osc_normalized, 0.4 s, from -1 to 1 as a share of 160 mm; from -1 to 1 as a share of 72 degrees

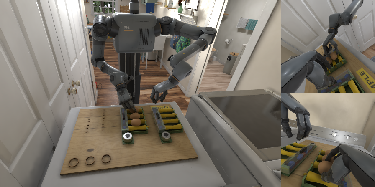R 448 -91 994, 30 43 -85, 95 -22 22, 21, tips 17 19 124, 26 69 125, 6 45 63, -13 42 57. L 491 46 1070, 1 -2 -100, 7 100 -2, 24, tips 17 -26 124, 25 -67 125, 6 -67 124, -13 -41 66. Base. Camera 1093 -257 1546, -80 25 -55, 27 96 5

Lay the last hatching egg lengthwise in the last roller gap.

[0.005, 0.000, -0.039, 0.000, 0.000, 0.000, 0.87, 0.000, 0.000, 0.000, 0.000, 0.000, 0.000, 0.000, 0.000, 0.000, 0.000, 0.000, 0.000, 0.000, 0.000, 0.000, 0.000, 0.000, 0.000, 0.50, 0.000, 0.000, 0.000, 0.000, 0.000, 0.000, 0.000, 0.000, 0.000, 0.000, 0.000, 0.000, 0.000, 0.000, 0.000]
